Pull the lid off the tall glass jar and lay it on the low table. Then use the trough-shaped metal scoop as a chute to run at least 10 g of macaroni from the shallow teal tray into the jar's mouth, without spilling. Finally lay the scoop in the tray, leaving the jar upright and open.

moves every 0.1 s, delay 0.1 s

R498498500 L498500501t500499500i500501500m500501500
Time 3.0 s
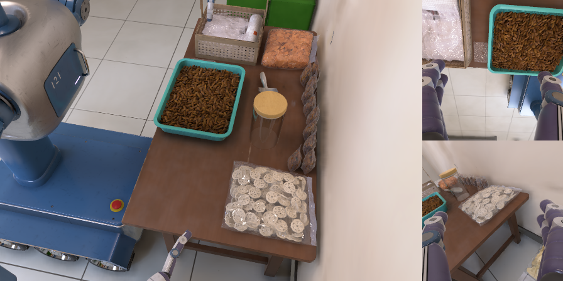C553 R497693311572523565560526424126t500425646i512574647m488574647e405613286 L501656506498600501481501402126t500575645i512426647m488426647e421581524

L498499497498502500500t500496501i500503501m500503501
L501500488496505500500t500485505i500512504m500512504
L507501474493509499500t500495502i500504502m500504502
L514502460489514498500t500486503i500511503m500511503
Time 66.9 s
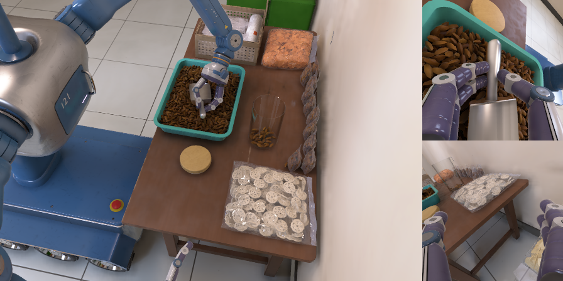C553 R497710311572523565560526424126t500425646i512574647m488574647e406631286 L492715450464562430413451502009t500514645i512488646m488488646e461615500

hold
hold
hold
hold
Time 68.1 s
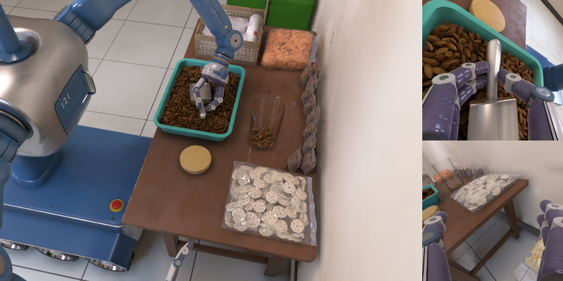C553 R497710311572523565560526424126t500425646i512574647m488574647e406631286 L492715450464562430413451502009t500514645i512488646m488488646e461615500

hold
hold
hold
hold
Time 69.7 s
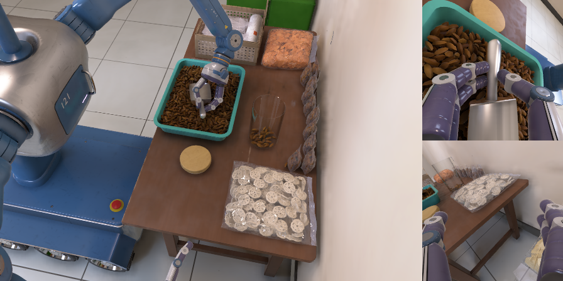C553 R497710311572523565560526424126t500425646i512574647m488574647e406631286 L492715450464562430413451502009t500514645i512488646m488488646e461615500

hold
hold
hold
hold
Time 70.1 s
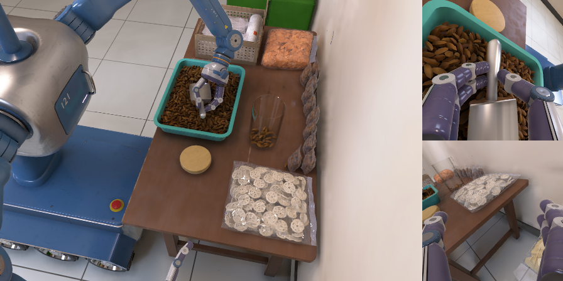C553 R497710311572523565560526424126t500425646i512574647m488574647e406631286 L492715450464562430413451502009t500514645i512488646m488488646e461615500

hold
hold
hold
hold
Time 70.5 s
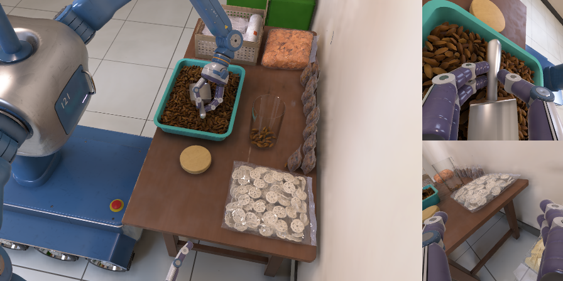C553 R497710311572523565560526424126t500425646i512574647m488574647e406631286 L492715450464562430413451502009t500514645i512488646m488488646e461615500

hold
hold
hold
hold
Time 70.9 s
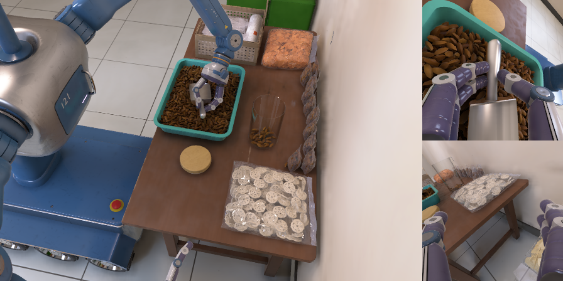C553 R497710311572523565560526424126t500425646i512574647m488574647e406631286 L492715450464562430413451502009t500514645i512488646m488488646e461615500

hold
hold
hold
hold
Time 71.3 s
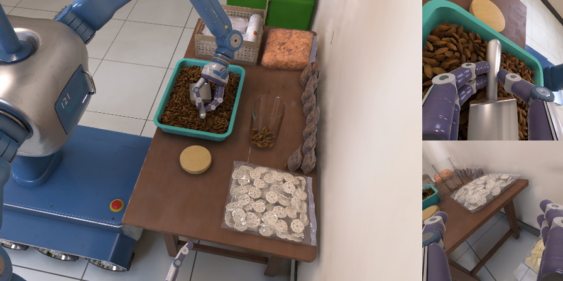C553 R497710311572523565560526424126t500425646i512574647m488574647e406631286 L492715450464562430413451502009t500514645i512488646m488488646e461615500

hold
hold
hold
hold
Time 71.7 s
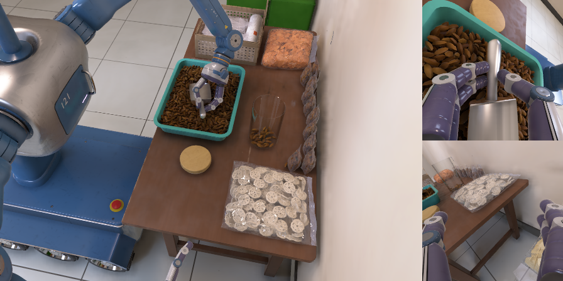C553 R497710311572523565560526424126t500425646i512574647m488574647e406631286 L492715450464562430413451502009t500514645i512488646m488488646e461615500

hold
hold
hold
hold
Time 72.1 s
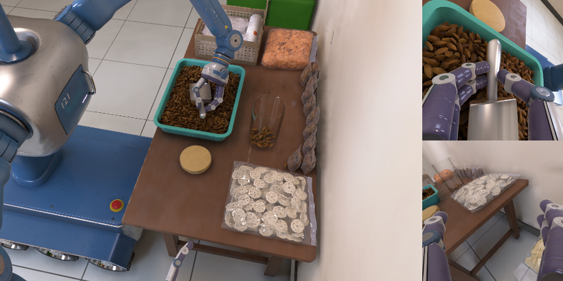C553 R497710311572523565560526424126t500425646i512574647m488574647e406631286 L492715450464562430413451502009t500514645i512488646m488488646e461615500

hold
hold
hold
hold
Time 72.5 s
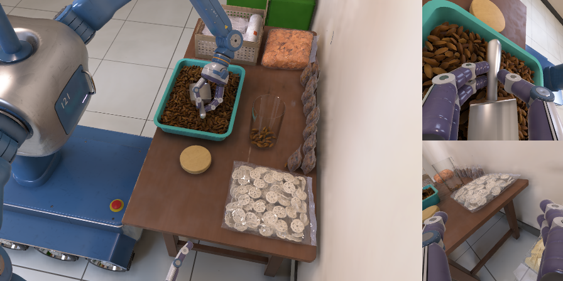C553 R497710311572523565560526424126t500425646i512574647m488574647e406631286 L492715450464562430413451502009t500514645i512488646m488488646e461615500

hold
hold
hold
hold
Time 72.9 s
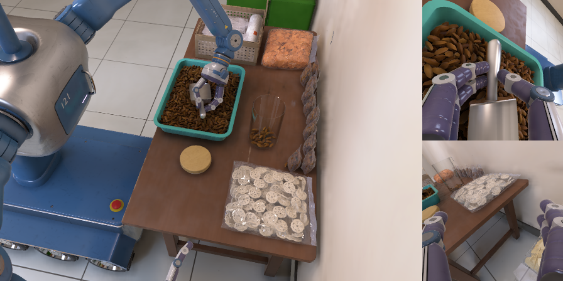C553 R497710311572523565560526424126t500425646i512574647m488574647e406631286 L492715450464562430413451502009t500514645i512488646m488488646e461615500

hold
hold
hold
hold
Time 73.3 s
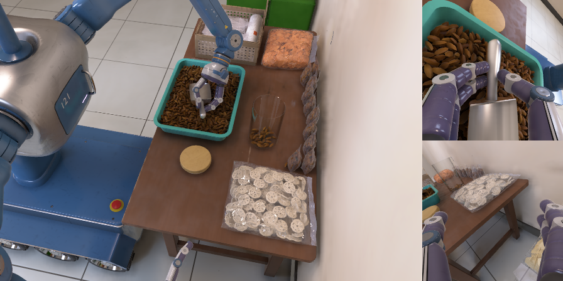C553 R497710311572523565560526424126t500425646i512574647m488574647e406631286 L492715450464562430413451502009t500514645i512488646m488488646e461615500

hold
hold
hold
hold
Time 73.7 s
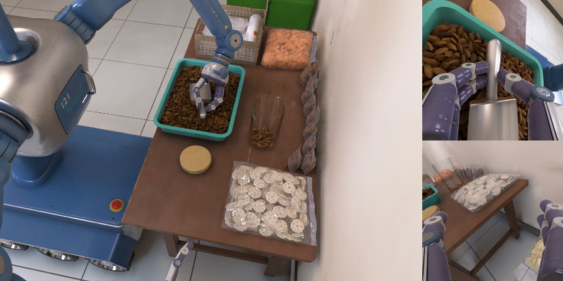C553 R497710311572523565560526424126t500425646i512574647m488574647e406631286 L492715450464562430413451502009t500514645i512488646m488488646e461615500

hold
hold
hold
hold
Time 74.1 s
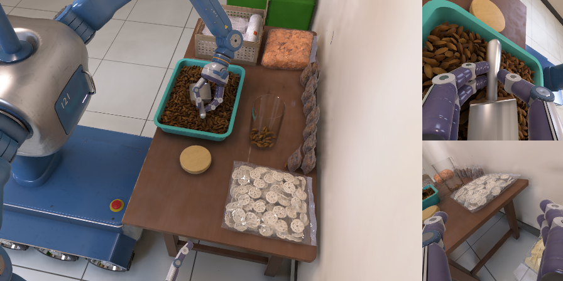C553 R497710311572523565560526424126t500425646i512574647m488574647e406631286 L492715450464562430413451502009t500514645i512488646m488488646e461615500

hold
hold
hold
hold
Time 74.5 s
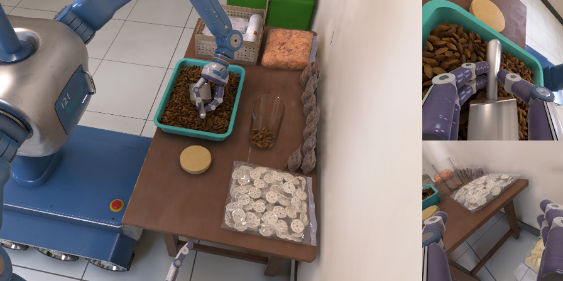C553 R497710311572523565560526424126t500425646i512574647m488574647e406631286 L492715450464562430413451502009t500514645i512488646m488488646e461615500

hold
hold
hold
hold
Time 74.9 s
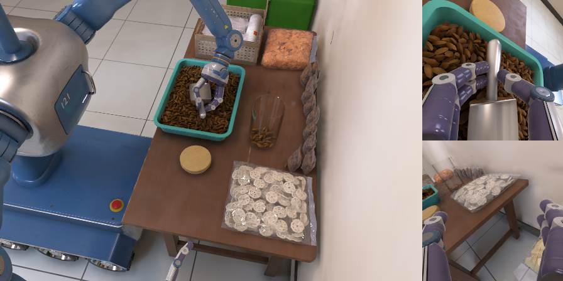C553 R497710311572523565560526424126t500425646i512574647m488574647e406631286 L492715450464562430413451502009t500514645i512488646m488488646e461615500

hold
hold
hold
hold
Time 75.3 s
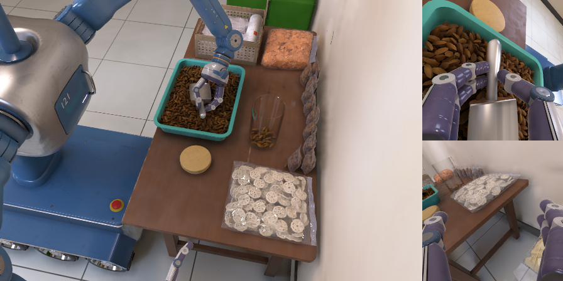C553 R497710311572523565560526424126t500425646i512574647m488574647e406631286 L492715450464562430413451502009t500514645i512488646m488488646e461615500

hold
hold
hold
hold
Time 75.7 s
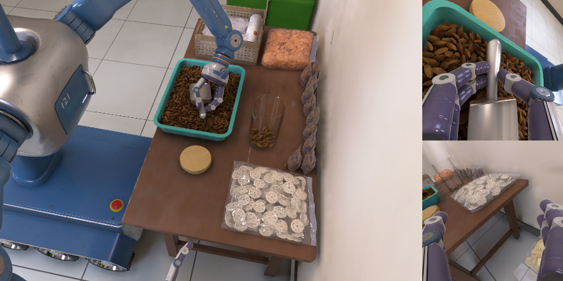C553 R497710311572523565560526424126t500425646i512574647m488574647e406631286 L492715450464562430413451502009t500514645i512488646m488488646e461615500

hold
hold
hold
hold
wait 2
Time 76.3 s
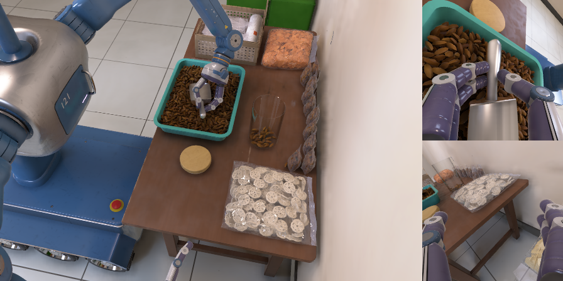C553 R497710311572523565560526424126t500425646i512574647m488574647e406631286 L492715450464562430413451502009t500514645i512488646m488488646e461615500

hold
hold
hold
hold
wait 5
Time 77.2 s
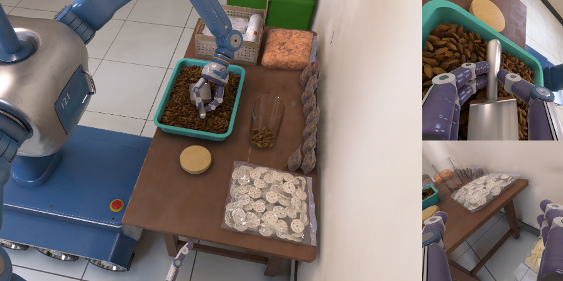C553 R497710311572523565560526424126t500425646i512574647m488574647e406631286 L492715450464562430413451502009t500514645i512488646m488488646e461615500

hold
hold
hold
hold
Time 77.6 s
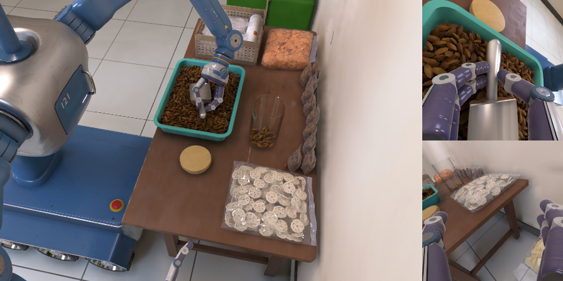C553 R497710311572523565560526424126t500425646i512574647m488574647e406631286 L492715450464562430413451502009t500514645i512488646m488488646e461615500

hold
hold
hold
hold
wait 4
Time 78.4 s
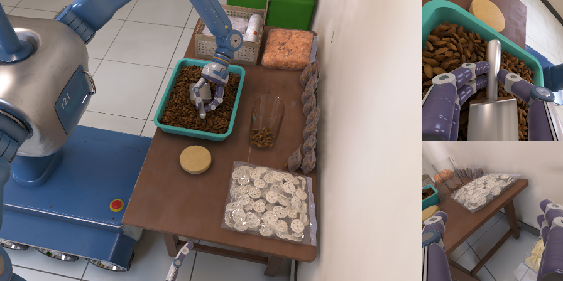C553 R497710311572523565560526424126t500425646i512574647m488574647e406631286 L492715450464562430413451502009t500514645i512488646m488488646e461615500

hold
hold
hold
hold
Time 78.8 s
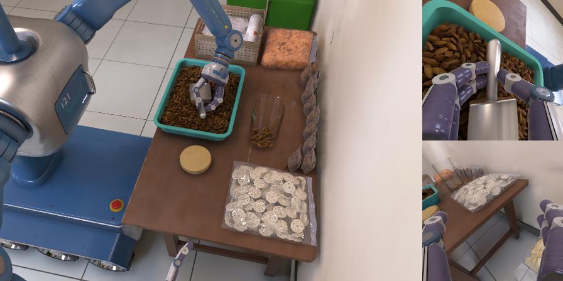C553 R497710311572523565560526424126t500425646i512574647m488574647e406631286 L492715450464562430413451502009t500514645i512488646m488488646e461615500

hold
hold
hold
hold
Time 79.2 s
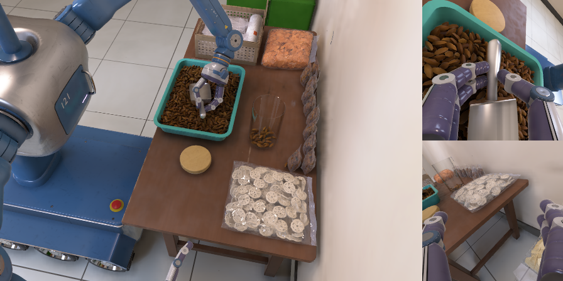C553 R497710311572523565560526424126t500425646i512574647m488574647e406631286 L492715450464562430413451502009t500514645i512488646m488488646e461615500

hold
hold
hold
hold
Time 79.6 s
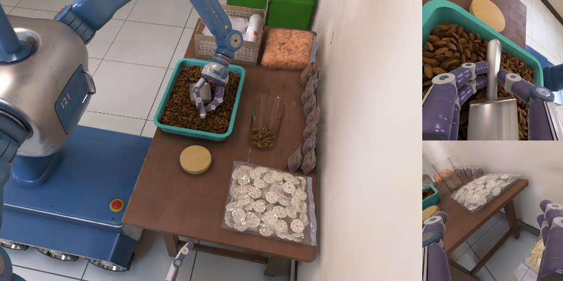C553 R497710311572523565560526424126t500425646i512574647m488574647e406631286 L492715450464562430413451502009t500514645i512488646m488488646e461615500

hold
hold
hold
hold
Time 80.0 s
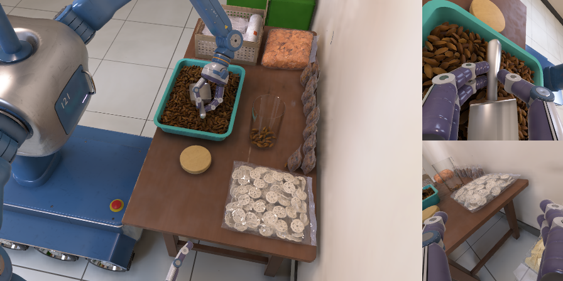C553 R497710311572523565560526424126t500425646i512574647m488574647e406631286 L492715450464562430413451502009t500514645i512488646m488488646e461615500

hold
hold
hold
hold
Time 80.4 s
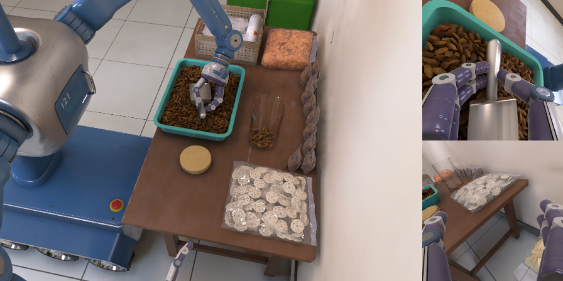C553 R497710311572523565560526424126t500425646i512574647m488574647e406631286 L492715450464562430413451502009t500514645i512488646m488488646e461615500

hold
hold
hold
hold
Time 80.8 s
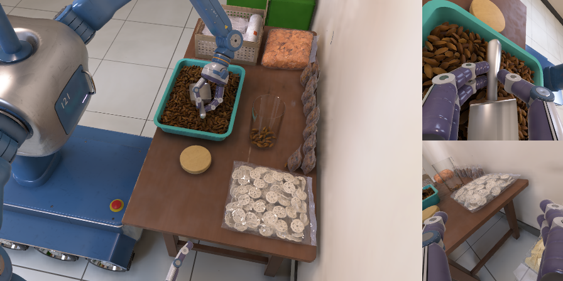C553 R497710311572523565560526424126t500425646i512574647m488574647e406631286 L492715450464562430413451502009t500514645i512488646m488488646e461615500

hold
hold
hold
hold
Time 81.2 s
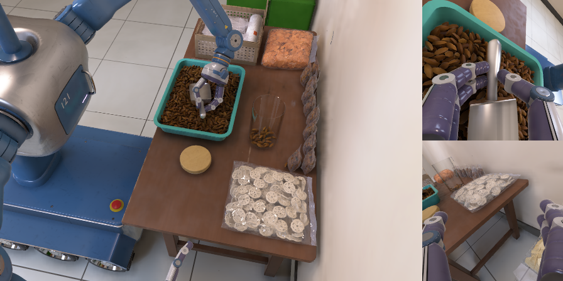C553 R497710311572523565560526424126t500425646i512574647m488574647e406631286 L492715450464562430413451502009t500514645i512488646m488488646e461615500

hold
hold
hold
Lt500473485i500520491
Lt500480490i500513494m500515494
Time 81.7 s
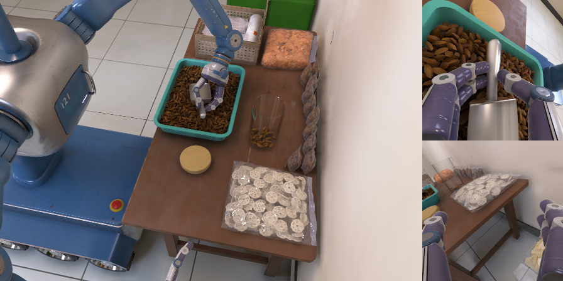C553 R497710311572523565560526424126t500425646i512574647m488574647e406631286 L492715450464562430413451502009t500514645i512488646m488488646e461615500

Lt500496497i500500498m500500498
Lt500510501i500489501m500489501
Lt500512501i500487501m500488501
Lt500513501i500488501m500488501
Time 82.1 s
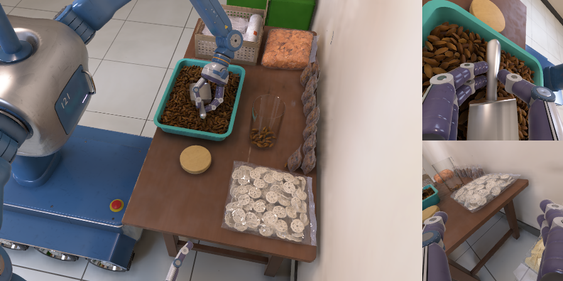C553 R497710311572523565560526424126t500425646i512574647m488574647e406631286 L492715450464562430413451502014t500516644i512485645m488485646e461615500

Lt500506500i500494500m500490500
Lt500501500i500499500m500493500
Lm500495500
hold
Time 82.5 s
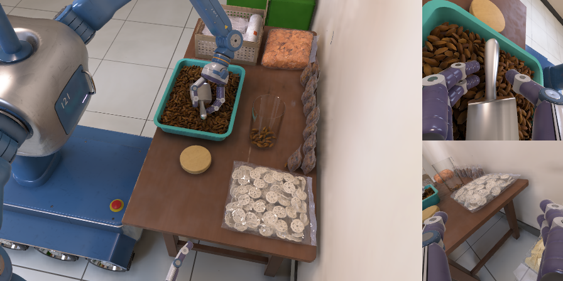C553 R497710311572523565560526424126t500425646i512574647m488574647e406631286 L492715450464561430413451502036t500527645i512474646m488473646e461615500

Lm500499500
hold
Lm500501500
Lm500502500
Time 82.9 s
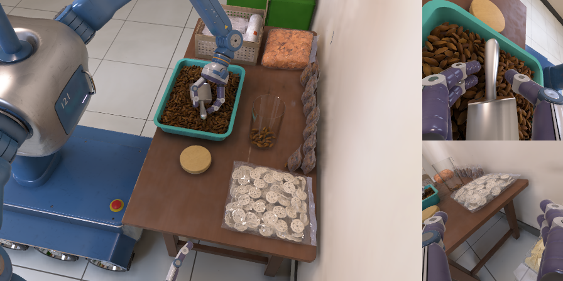C553 R497710311572523565560526424126t500425646i512574647m488574647e406631286 L492715450464561430413451502036t500526645i512475646m488471646e461615500

Lm500503501
L499498501499499499500t500505500i500494500m500496501
L500496502498498499500
L500493503497496498500t500505500m500494500
